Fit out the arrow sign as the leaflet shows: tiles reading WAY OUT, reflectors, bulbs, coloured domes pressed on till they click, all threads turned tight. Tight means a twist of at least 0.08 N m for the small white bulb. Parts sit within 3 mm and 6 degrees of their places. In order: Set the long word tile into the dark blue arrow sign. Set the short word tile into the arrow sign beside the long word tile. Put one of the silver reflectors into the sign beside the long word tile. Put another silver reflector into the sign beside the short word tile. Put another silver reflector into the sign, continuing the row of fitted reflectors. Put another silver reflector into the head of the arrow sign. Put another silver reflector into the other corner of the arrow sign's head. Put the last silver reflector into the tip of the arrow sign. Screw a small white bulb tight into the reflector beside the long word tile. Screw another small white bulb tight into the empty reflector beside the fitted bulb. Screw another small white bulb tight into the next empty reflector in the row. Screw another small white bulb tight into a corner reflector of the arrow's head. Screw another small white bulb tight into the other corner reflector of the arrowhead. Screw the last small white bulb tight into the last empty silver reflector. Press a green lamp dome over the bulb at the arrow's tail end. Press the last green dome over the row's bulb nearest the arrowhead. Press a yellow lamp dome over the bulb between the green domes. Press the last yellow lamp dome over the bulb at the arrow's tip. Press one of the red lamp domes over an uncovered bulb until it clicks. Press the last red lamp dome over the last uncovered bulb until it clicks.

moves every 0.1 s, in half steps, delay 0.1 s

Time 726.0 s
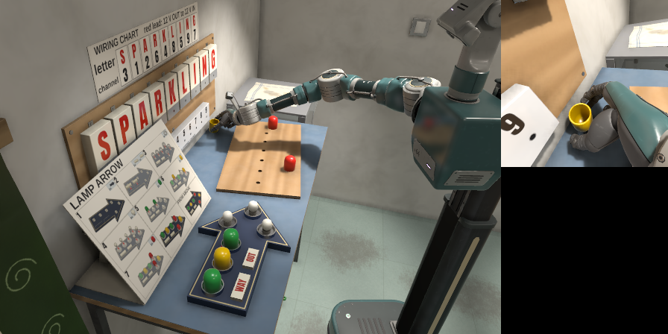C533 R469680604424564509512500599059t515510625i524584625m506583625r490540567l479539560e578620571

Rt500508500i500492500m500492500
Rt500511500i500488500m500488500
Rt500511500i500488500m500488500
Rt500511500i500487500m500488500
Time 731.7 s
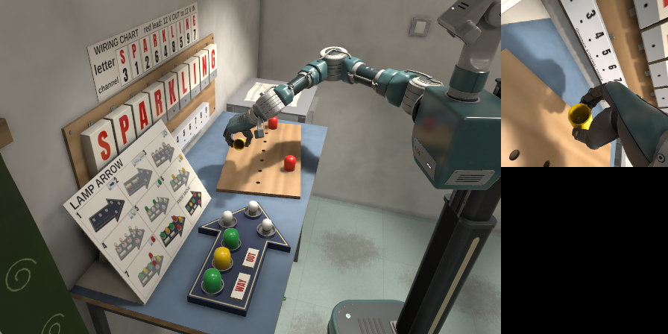C533 R496664538505591540401499514034t516522624i525570625m507572625r490542556l478541551e574600570

R511514451528472498500e483498485
R511516451528472502500e483498485
R511520453528472504500i496477492r500501499e483506483
R511530455528474504500e479508479
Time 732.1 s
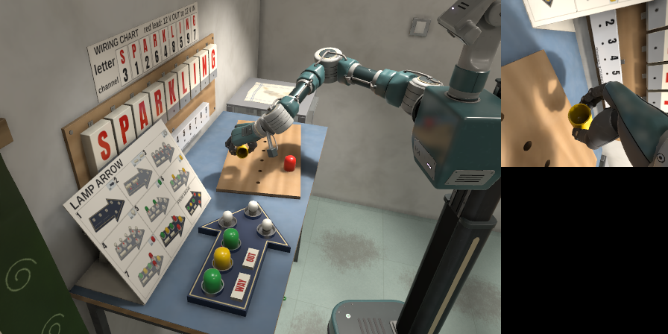C533 R499666528496581558400500493034t516522624i525570625m507572625r490542556l478541551e569600565

R506548466528482504500
R502562476526488504500
R501552488518494503500
R500522494
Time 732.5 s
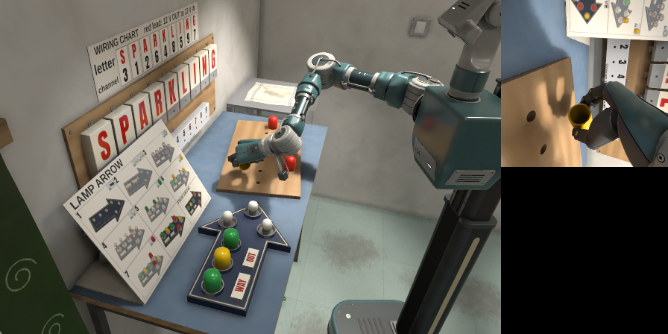C533 R500675522484568571402500479034t516522624i524570625m507571625r490543556l478541551e563604558

hold
hold
hold
hold
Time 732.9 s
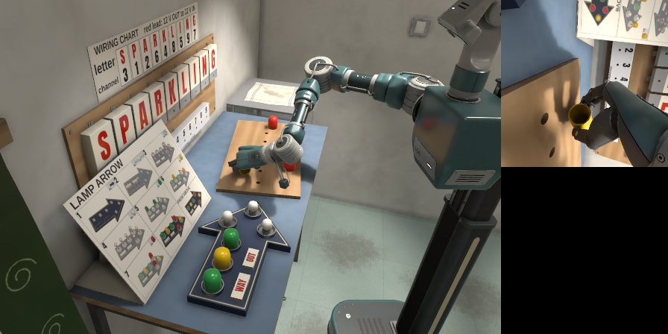C533 R500677521483566573403500478034t516522624i524570625m507571625r490543556l478541551e562606557

R498502500
R498500502
hold
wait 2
R498508498
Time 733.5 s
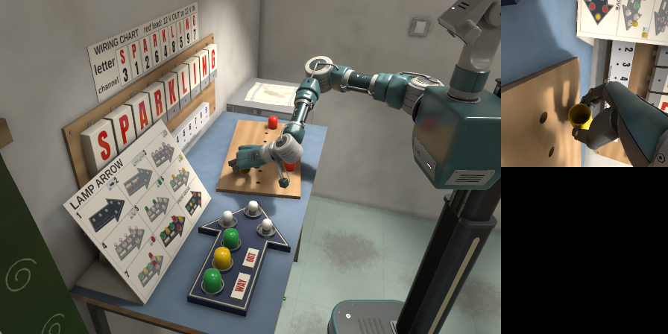C533 R500677522483566573403500478034t516522624i524570625m507571625r490543556l478541551e562606557

R498514498
R498516498
R498512498t502533489i497483495m499482493
R498508498t500512498i499494499m500494498
